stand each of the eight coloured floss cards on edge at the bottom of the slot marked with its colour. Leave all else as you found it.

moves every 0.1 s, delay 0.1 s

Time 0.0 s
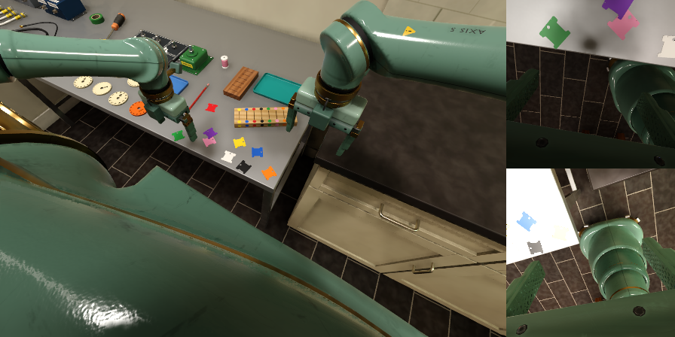C562 R537598321500600500585500447110e588527272 L448623347500600501585500447110e390543312

hold
R506499496
R515499490
R526500483
R534500478
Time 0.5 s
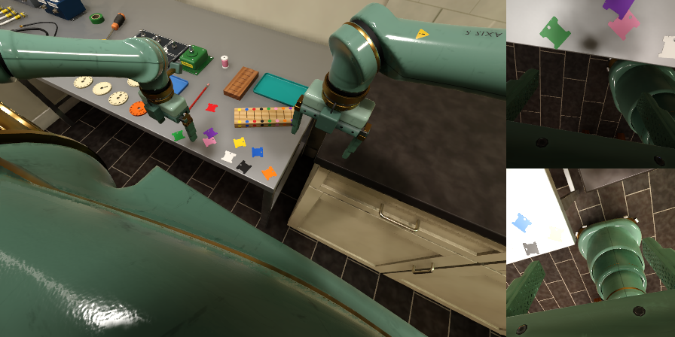C562 R539598319501600500585500447110e591527271 L448623347500600500585500447110e390543312

R538500476
R539500475 L500499499
R535500478
R527499483
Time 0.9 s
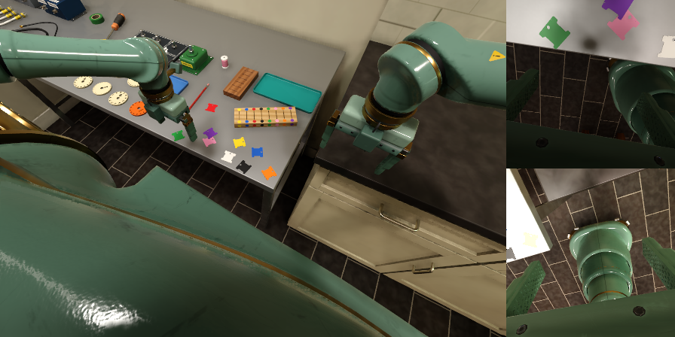C562 R556598308500600500585500447110e605525261 L448623347500600500585500447110e390543312

R516500489
R506500495
hold
hold
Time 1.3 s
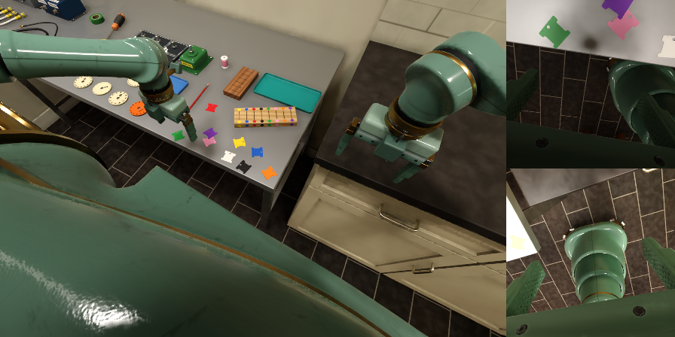C562 R562598305500600500585500447110e611524255 L448623347500600500585500447110e390543312

hold
L500500500500499500500
L501501502501496499500
L503503506503491497500
L504505510504486495500e499503498
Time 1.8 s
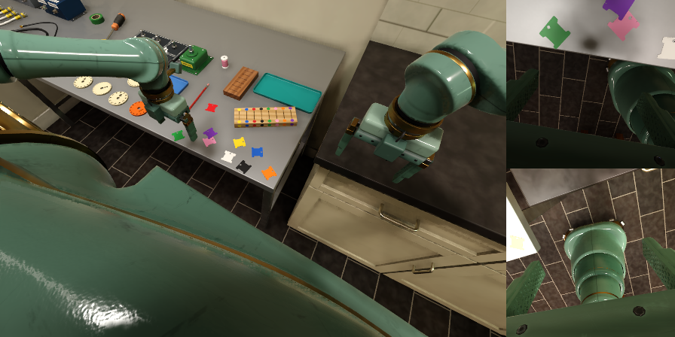C562 R562598305500600500585500447110e611524255 L448623348500600501586500449110e390543312

L505506514505480492500e498504496
L506507518506475490500e497505495
L505507522507471488500e496504494
L503507525508468486500e495505492
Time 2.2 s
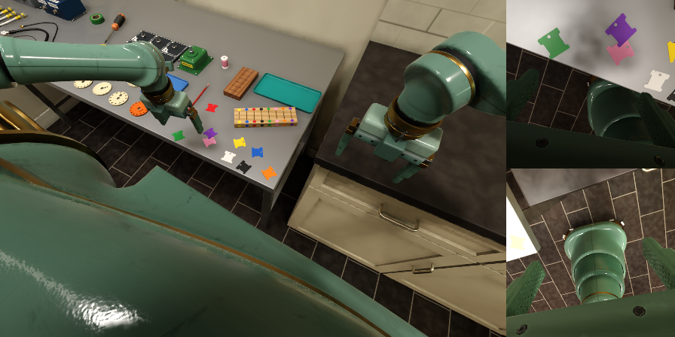C562 R562598305500600500585500447110e611524255 L450625352508599507595495470110e389545311

L500505527508466483500e494502491
L497503529508465481500
L493499530508466481500e494501490
L489497529507468480500e493502488
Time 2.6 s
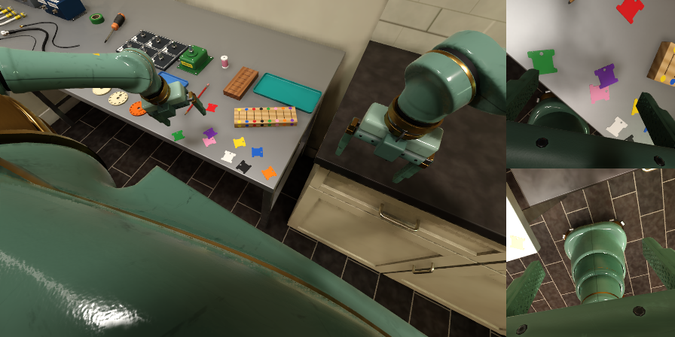C562 R562598305500600500585500447110e611524255 L451628365523593527594471520110e387546307

L486494526507471480500e493500488
L484493523506474481500e493500488
L484490520505478482500e494498490
L485490516504482484500e494498490
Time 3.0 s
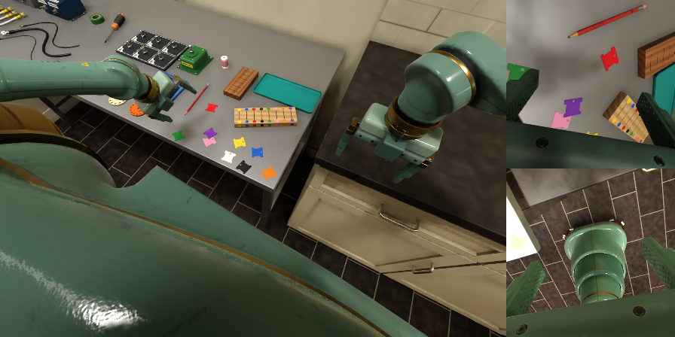C562 R562598305500600500585500447110e611524255 L445626376533582547566445551110e384546303

L486491513503486487500e495496492
L489492509503490490500e497499494
L493494506502494493500e497497495
L496496503501497496500
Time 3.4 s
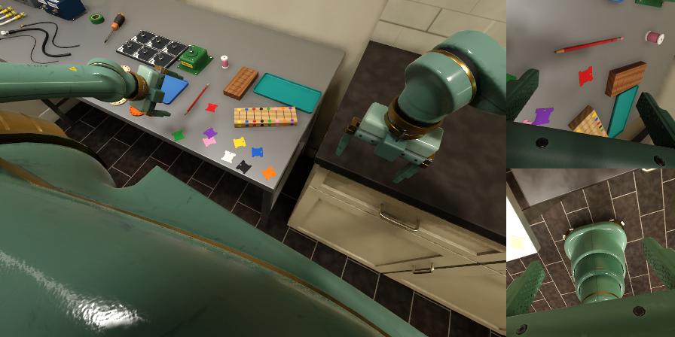C562 R562598305500600500585500447110e611524255 L440622381537573558542431559110e382545300

hold
hold
hold
L500500499
L500500499500500500460
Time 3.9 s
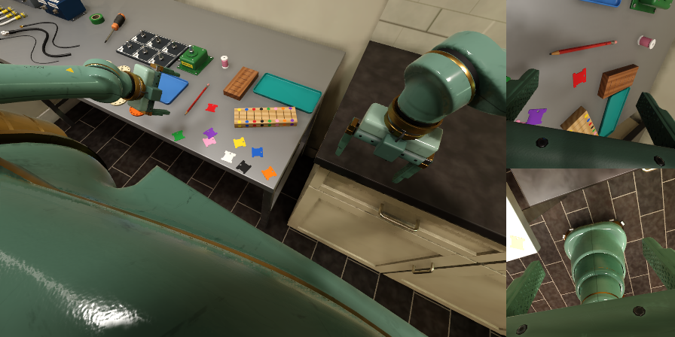C562 R562598305500600500585500447110e611524255 L439622382538571560538429560110e382545299

L500504492502500499460
L501510482505500497460e493528470
L503521473507500496460
R500499499 L505530469507500496460
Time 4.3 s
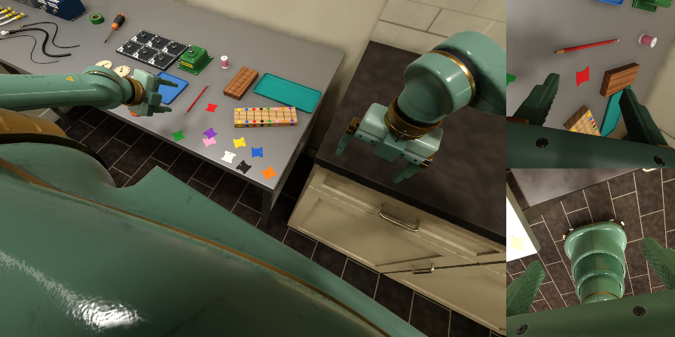C562 R562598305500600500585500447110e611524255 L439623380539569561537428559068e381550293

L505530472506500496485
L504525479504500497500
L502514489
L500505496
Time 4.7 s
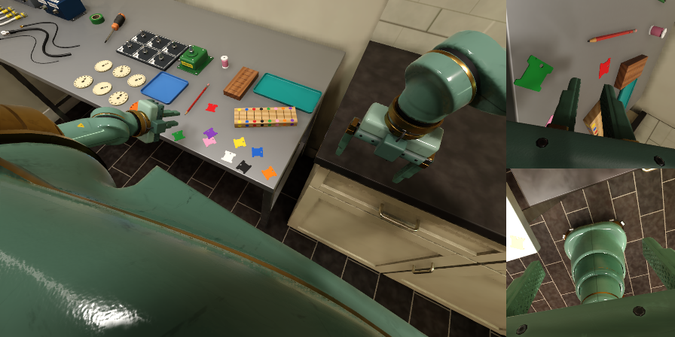C562 R562598305500600500585500447110e611524255 L441635368542561567533421551024e383567278

hold
hold
R500500499
hold
L501503500
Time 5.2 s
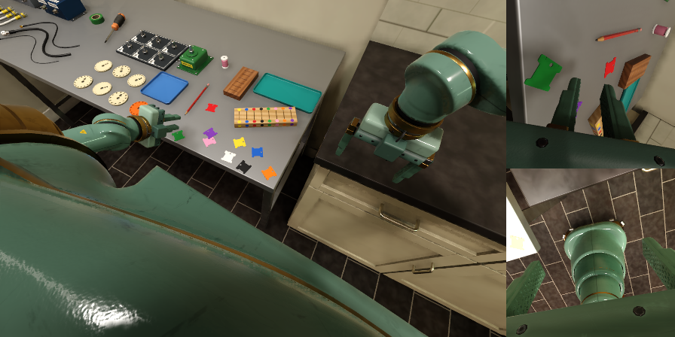C562 R562598305500600500585500447110e611524255 L441637367542561567532420551024e383568277

L501512500501501499500
L501519501
L501520500500501500500
L501516500
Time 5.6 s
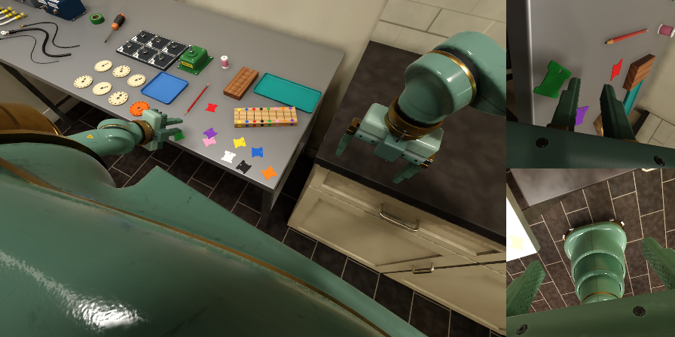C562 R562598305500600500585500447110e611524255 L441642367543560568532420550024e384571277

L500510500
L499506498
L496505495499497500500
L493503491499494500500
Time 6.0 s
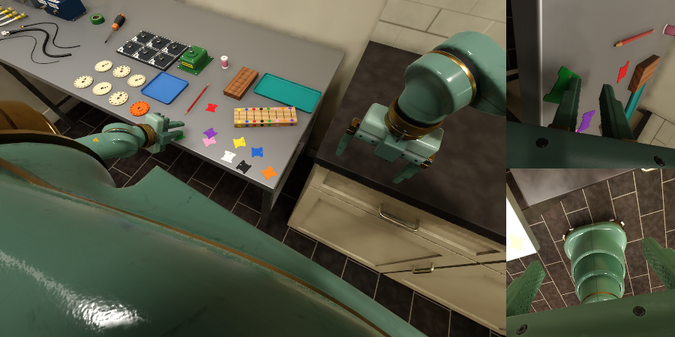C561 R562598305500600500585500447110e611524255 L441645368544559568532419549022e386573278

L491503488499493500500
L492503489499493501500
L495503493
hold
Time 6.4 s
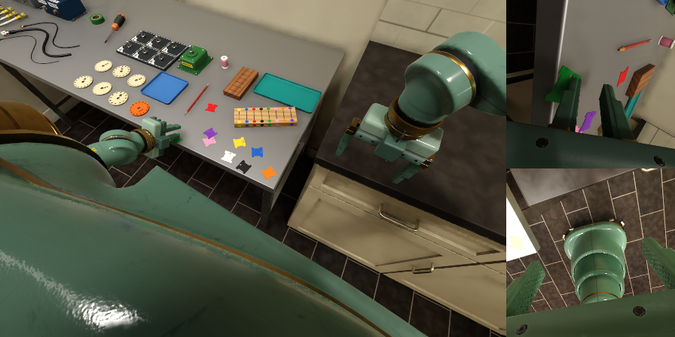C561 R562598305500600500585500447110e611524255 L438645364537559572527419552023e388578269

hold
hold
L497503496
L495502493
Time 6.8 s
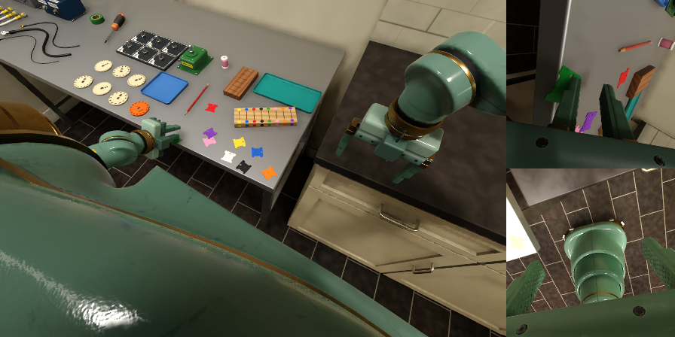C562 R562598305500600500585500447110e611524255 L438645364537559572527419552023e388579268

L496497494
L497492495500500499500
L494490489506500496500
L489492479513500493500
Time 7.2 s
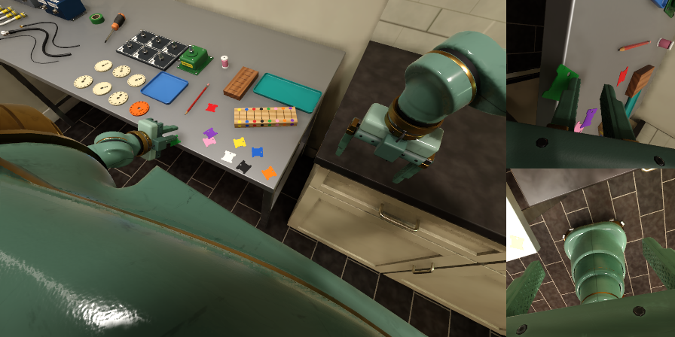C562 R562598305500600500585500447110e611524255 L437643361538558572526419552024e387577266

L487497475517500492500
L488502477518500491500
L491509483517501491500
L495514489515501492500
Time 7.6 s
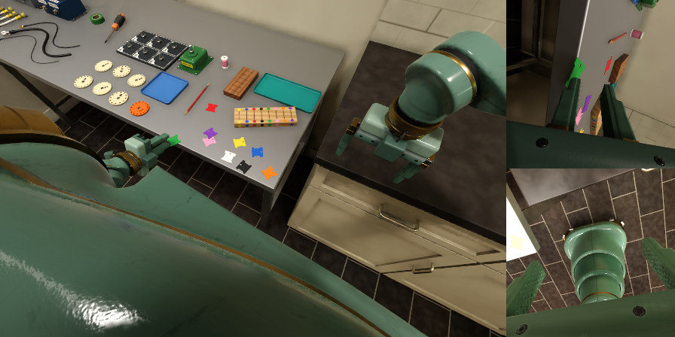C561 R562598305500600500585500447110e611524255 L433642353543539582518408534024e390579253

L499515495513501494500
L502513501509500495500
L505507509505500497500
L508502515
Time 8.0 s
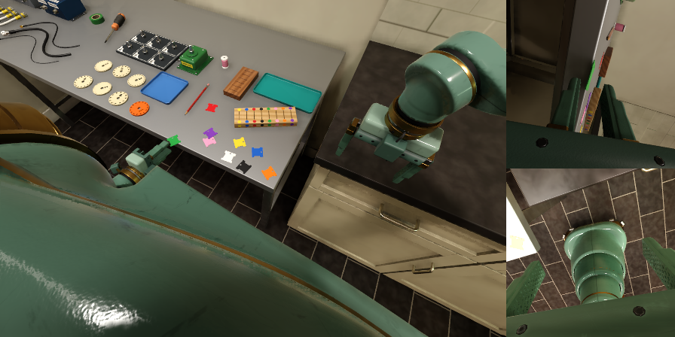C562 R562598305500600500585500447110e611524255 L432648351547519586509402516024e396586253

L507499514
L504499508
hold
L500499500
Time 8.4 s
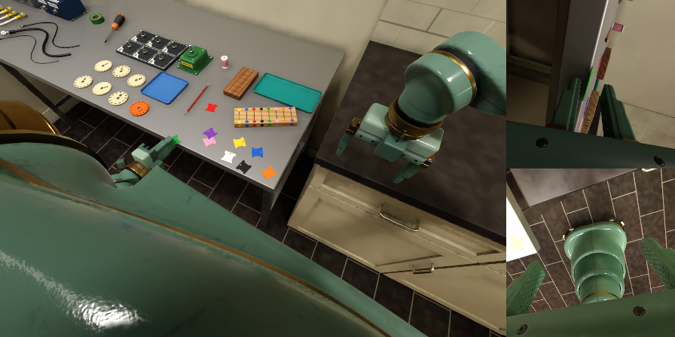C562 R562598305500600500585500447110e611524255 L434648356547517587508401515024e398589257

hold
hold
L500498499
L500497499500500500476
hold
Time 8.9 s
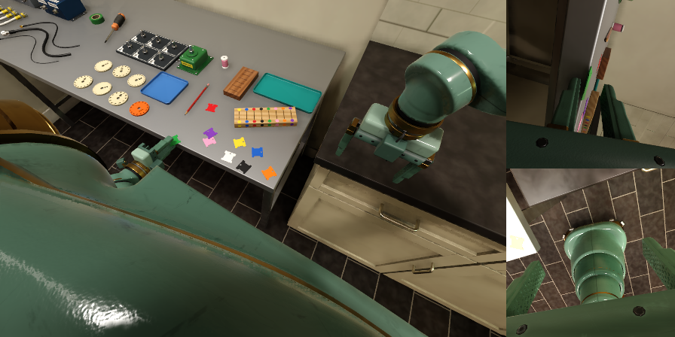C562 R562598305500600500585500447110e611524255 L434648356547517587508401515022e398589257

hold
hold
L501498500500500501500
L507488501499501506500
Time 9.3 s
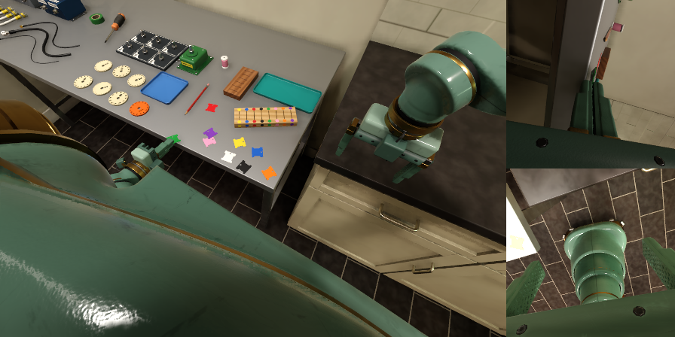C562 R562598305500600500585500447110e611524255 L434648356547517587508401515000e397588256

L516478504498503512500
L531475509497505519500
L546477513495507525500
L555480515495508527500
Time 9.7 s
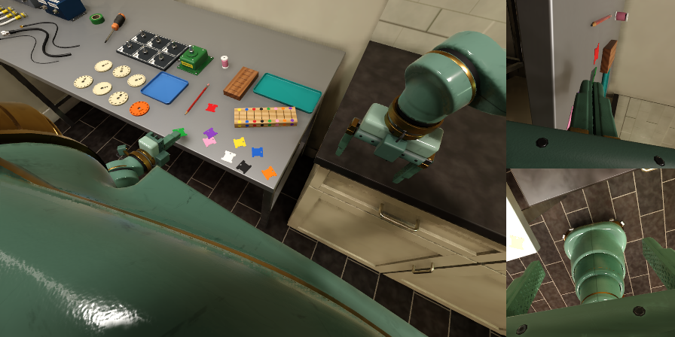C562 R562598305500600500585499447110e611524255 L444640359546530584529406518000e396586254

L557483514495508527500e510513530
L557485514495508527500e514516543
L556486515495507527500
L557488515494508527500
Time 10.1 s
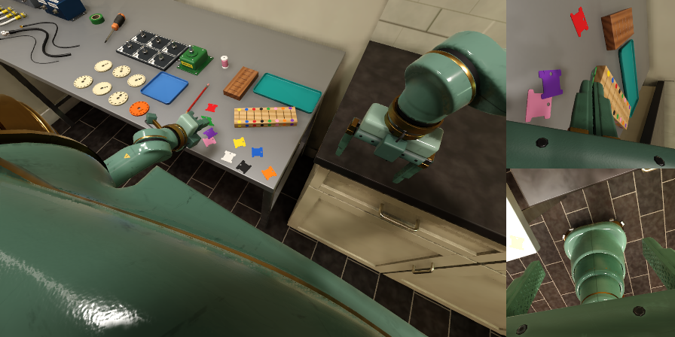C562 R562598305501600500585499447110e611524255 L468632365539552576564426518000e400592265

L558489515494508527500
L557492516495508528500
L557493516495508528500
L557496517495508528500
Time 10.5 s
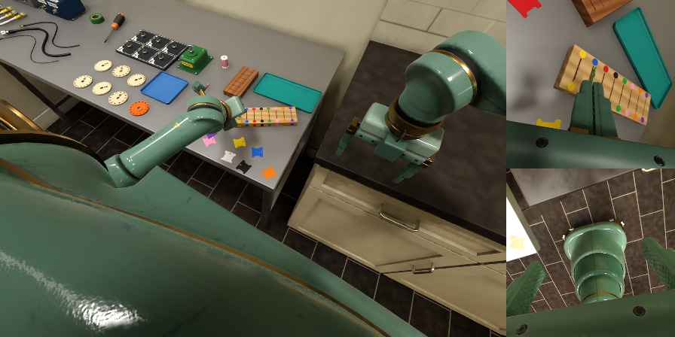C562 R562598305501600500585499447110e611524255 L491629372522569568589457515000e419601288

L556498517495508527500
L545502514495506524500
L532506511496505519500
L518509508498503511500
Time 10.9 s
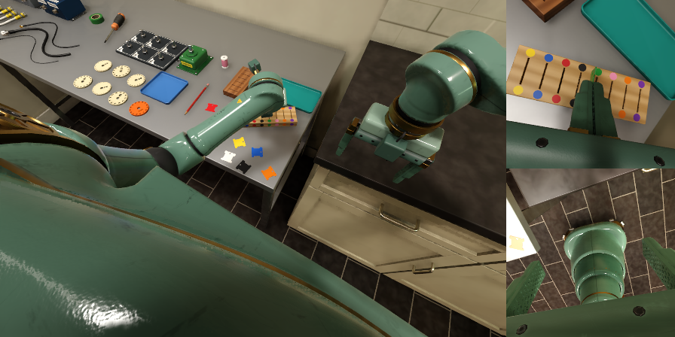C562 R562598305500600500585500447110e610524255 L512629378501579562600493507000e451601304

L509510505
hold
L500502500
hold
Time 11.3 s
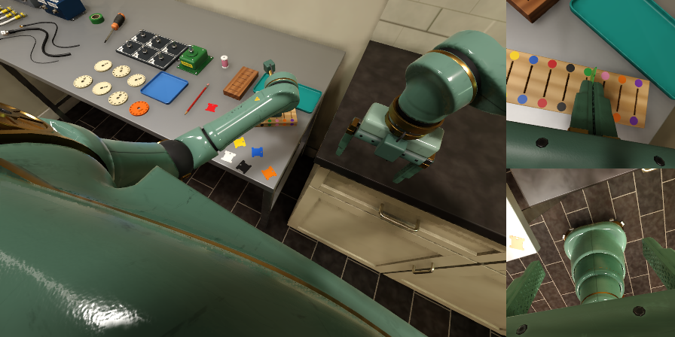C562 R562598305500600500585500447110e611524255 L516632380497579561600500505000e459599307

hold
L498507498499500500500
L497513497
L497511498499501500500e494499501
hold
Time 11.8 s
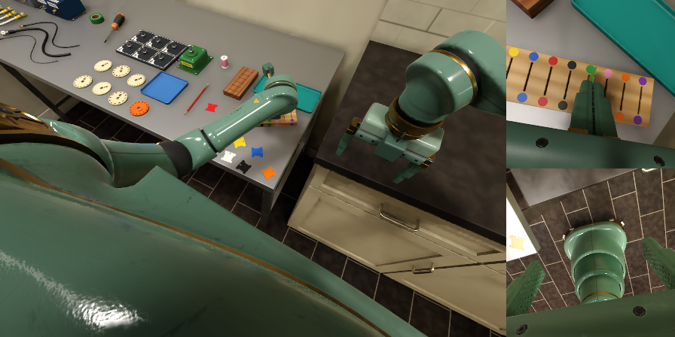C562 R562598305500600500585500447110e611524255 L515635380497580560600500505000e458600306

hold
hold
hold
L500500499
L500501499
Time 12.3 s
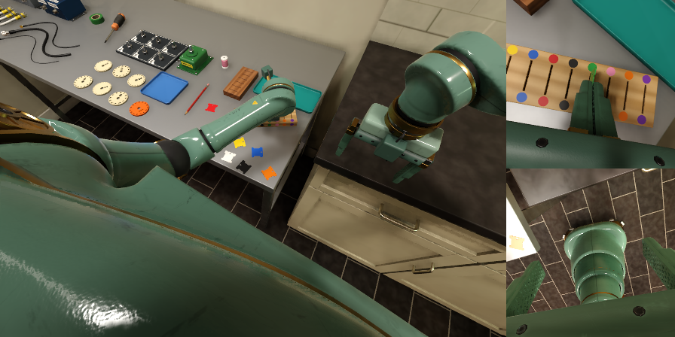C562 R562598305500600500585500447110e611524255 L515636380497580560600500505000e457599307

L501503499
L500505499
L500503498
L500501496
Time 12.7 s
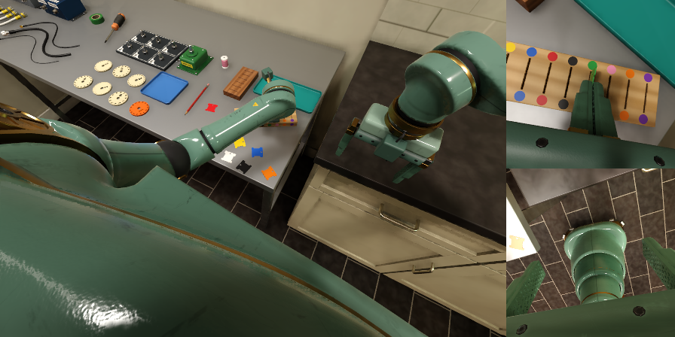C562 R562598305500600500585500447110e611524255 L515638380497580560600500505000e457599307

L500501497496500500500
L500502500491500500500
L500503502492500499500
L500504502495499499500
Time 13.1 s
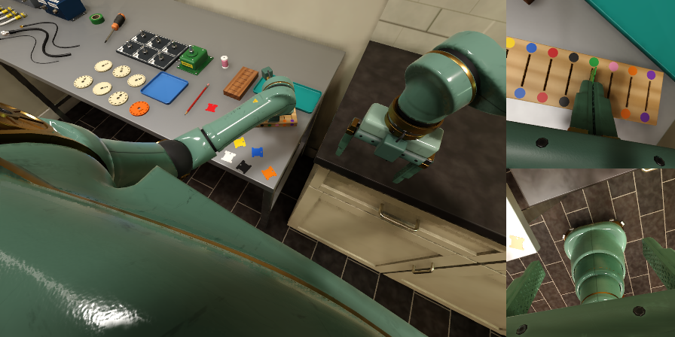C562 R562598305500600500585500447110e611524255 L515639379497584553600500505000e458599307

L499506501
L500506501498500500500
L500505501
L500503500499500500500
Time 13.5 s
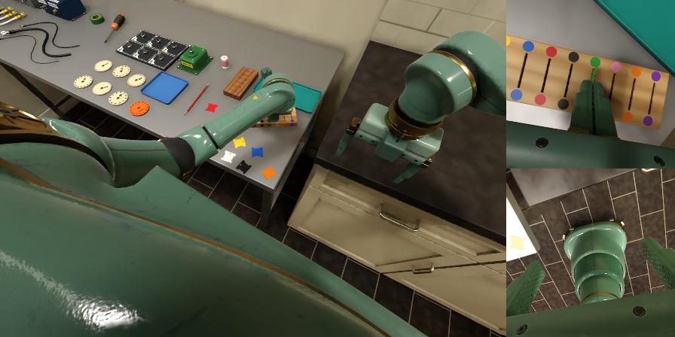C562 R562598305500600500585500447110e611524255 L515641380498586551600500505000e460598308

L500502500499500500500
hold
hold
L500500500500500500500
hold
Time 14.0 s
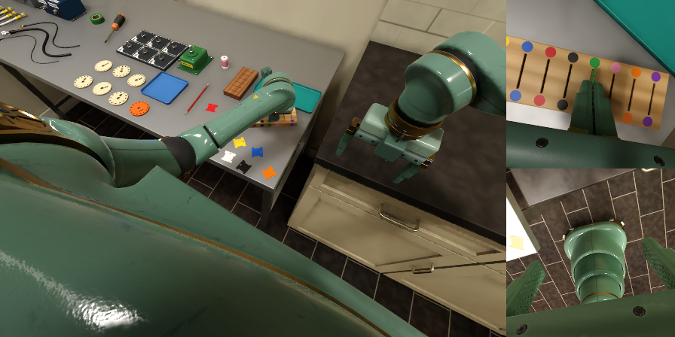C562 R562598305500600500585500447110e611524255 L515641380498587550600500505000e460598309

hold
hold
L500500500500500500513
hold
hold
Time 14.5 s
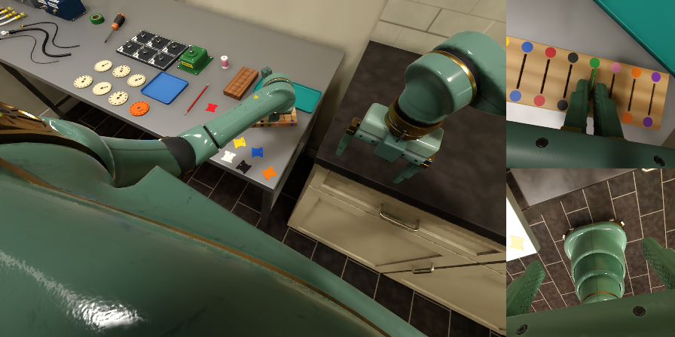C562 R562598305500600500585500447110e611524255 L515642380497587550600500505013e460598308

hold
L499497498500500499500
L497489493500498497500
L493482486500495493500
L489482476501489486500
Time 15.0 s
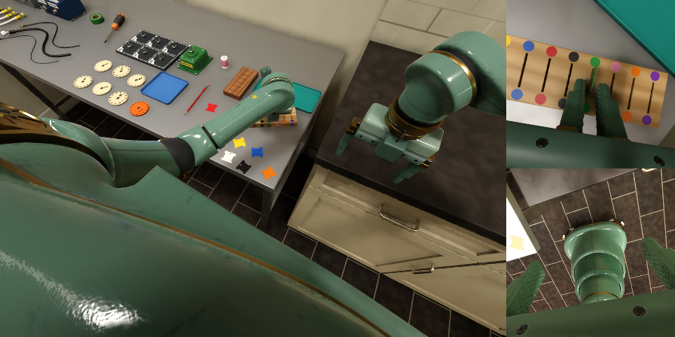C562 R562598305500600500585500447110e611524255 L515640379499587550600498506013e459599307

L485487468502484479511
L483494464502482476500
L483498464502481475500e466515454
L483502464503481475500e465511452
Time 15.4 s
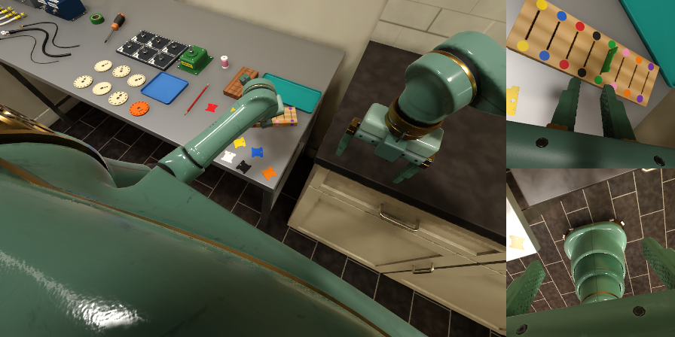C562 R562598305500600500585500447110e611524255 L511634369510585552595476521024e449606294

L483503463503481475500e466507448
L484505464503481475500e469503445
L485506466503481474500
L485508467503481474500
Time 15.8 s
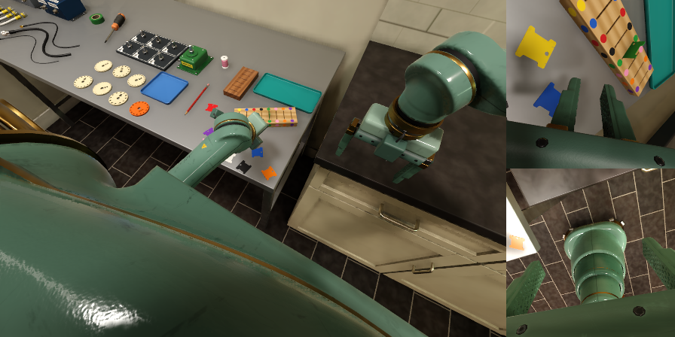C562 R562598305500600500585500447110e611524255 L503635352525575561567441545024e436609273

L486509469503482476500
L489510476502486481500
L493511483502490487500
L496508492501495493500
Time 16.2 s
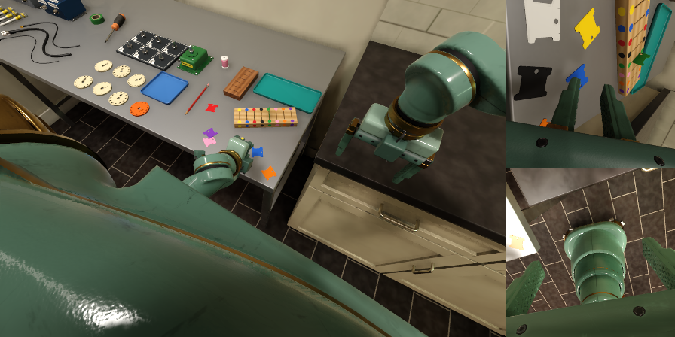C562 R562598305500600500585500447110e611524255 L498639340532563571532422554024e429606250

hold
hold
hold
L500504499
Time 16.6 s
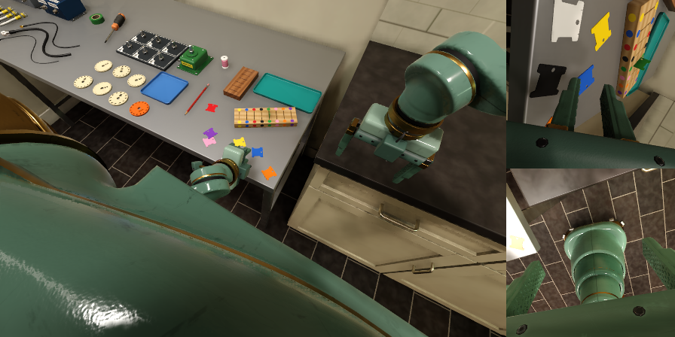C562 R562598305500600500585500447110e611524255 L497641338533560573524420555024e429605245

L498512497
L498516497500500501500
L499512498
L500507499500502500500
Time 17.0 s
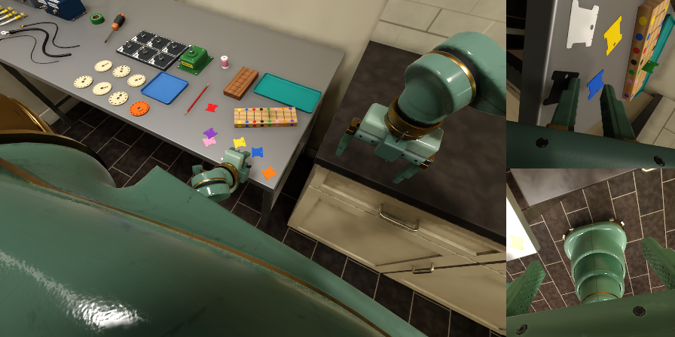C562 R562598305500600500585500447110e611524255 L496645337533560573525420555024e430605244

L499505498500504500500
L499504496499508500500
L498503494499512501500
L497503493499515501500
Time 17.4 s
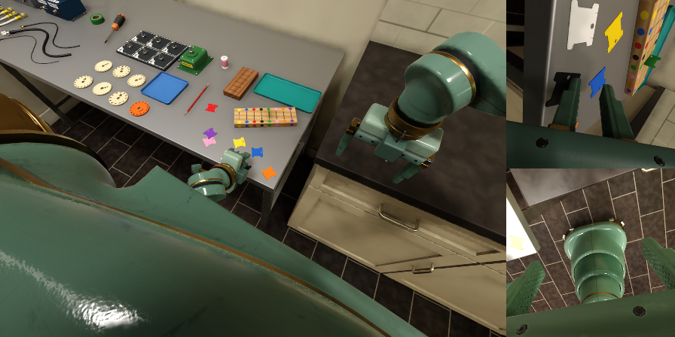C562 R562598305500600500585500447110e611524255 L496646337537559572528419552023e426604246

L497503492499515501500
L498503493499514501500
L498502494499511501500
L498502496499507501500
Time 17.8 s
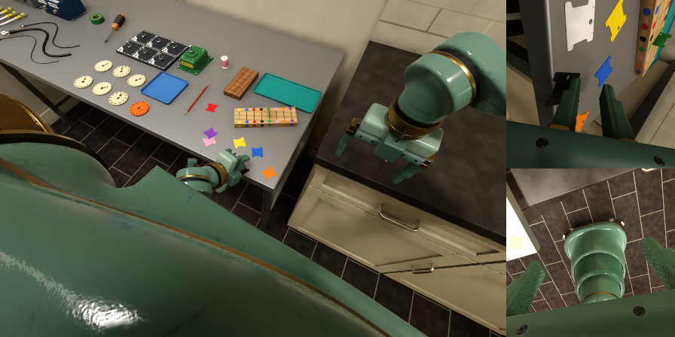C562 R562598305500600500585500447110e611524255 L496645334552559562539419545023e413600256

hold
hold
L498502497
L497502495
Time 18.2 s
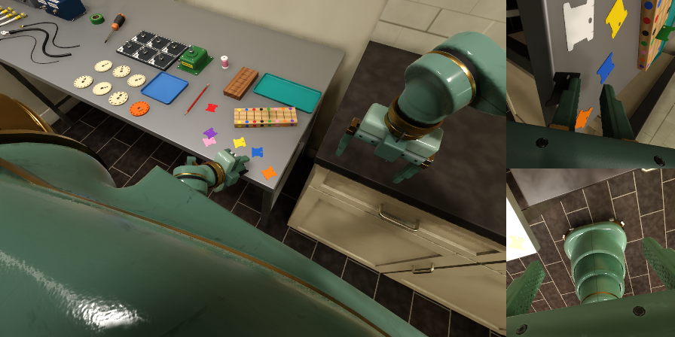C562 R562598305500600500585500447110e611524255 L496645334554560559541420543023e409598259

L497502494
L497501494
L498496496
L498491496500500499500
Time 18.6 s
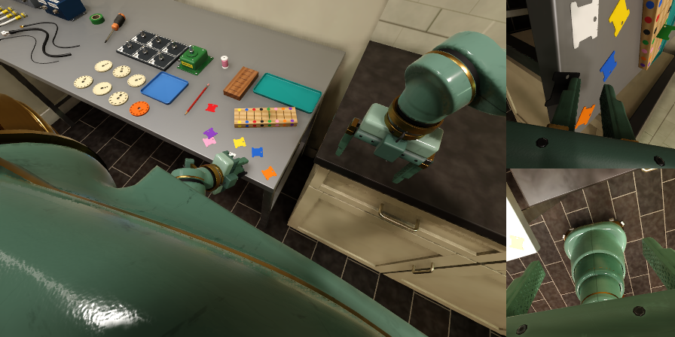C562 R562598305500600500585500447110e611524255 L495645332554560559541420543024e408597257

L494490488505500495500
L488493478510499490500
L486497474514498487500
L488502477515498487500
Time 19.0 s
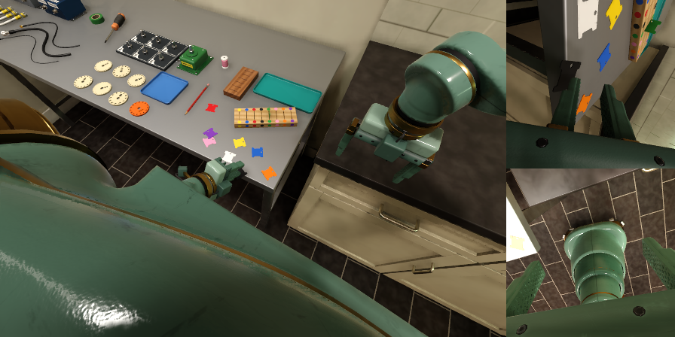C562 R562598305500600500585500447110e611524255 L492642327558552563535414538024e406594248

L491509483515498488500
L494514489513498489500
L497515495511498491500
L501512501508498493500
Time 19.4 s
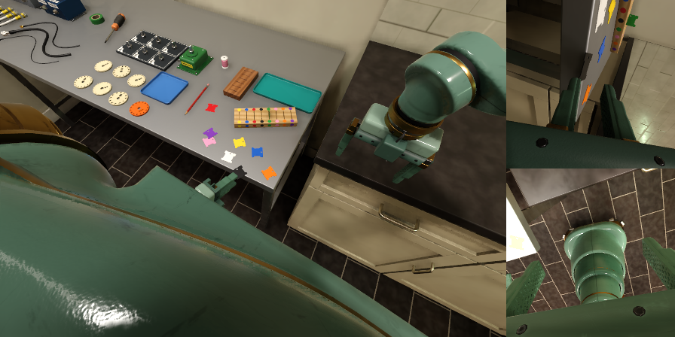C562 R562598305500600500585500447110e611524255 L488646319563525573517403519024e417593229

L505507510505498496500
L508502516
L507499514500500500500
L503499507
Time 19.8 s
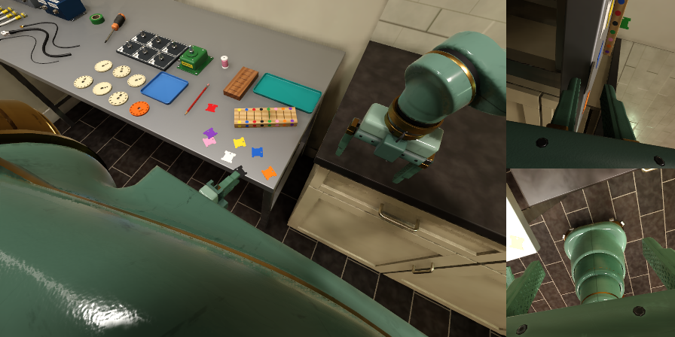C562 R562598305500600500585500447110e611524255 L490649324563517576512401513024e425598230

L501499502
hold
hold
hold
L500500500500500500476
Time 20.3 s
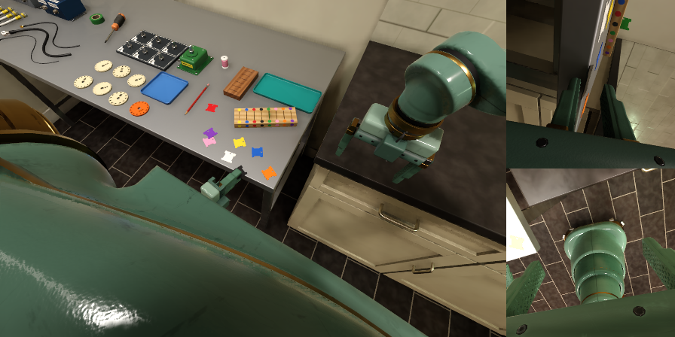C562 R562598305500600500585500447110e611524255 L491648325563518576512402513024e425598232

hold
hold
hold
L500494502499501502500
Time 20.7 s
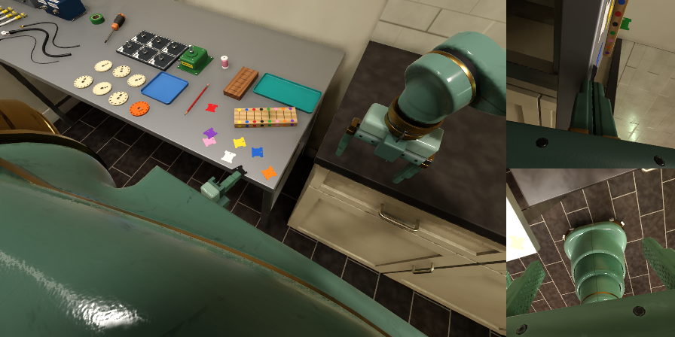C562 R562598305500600500585500447110e611524255 L491648325563518576512402513000e425599232

L502483506498502507500
L505477514497505515500
L509477524495507521500
L511479532494508525500e454496583
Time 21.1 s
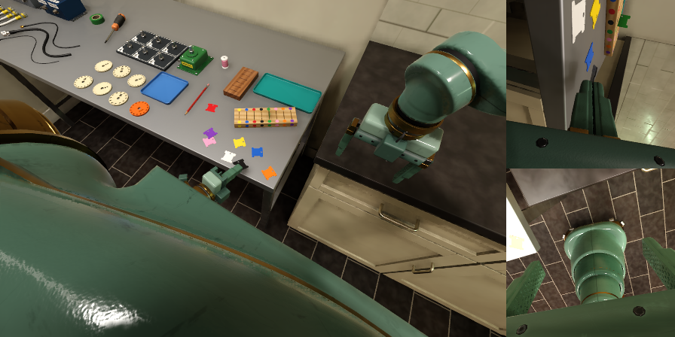C561 R562598305500600500585500447110e611524255 L492642329563529572527405516000e418597236

L512483535494508527500e465493599
L512487535493508528500
L512489536493508528500
L512490537493509528500
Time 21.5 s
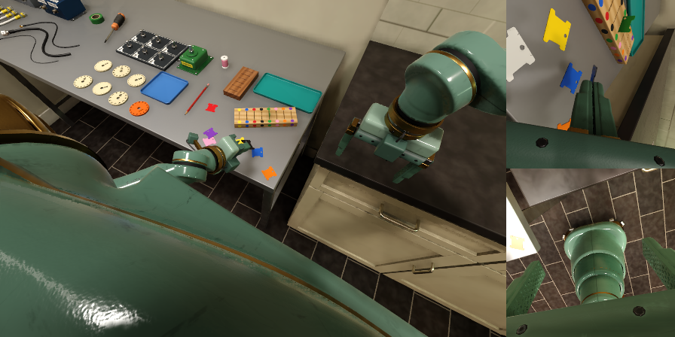C562 R562598305501600500585499447110e611524255 L497635342556554563557420519000e404595272

L512491538493509528500
L512492539493509528500
L513494538493509527500
L514496537493509527500
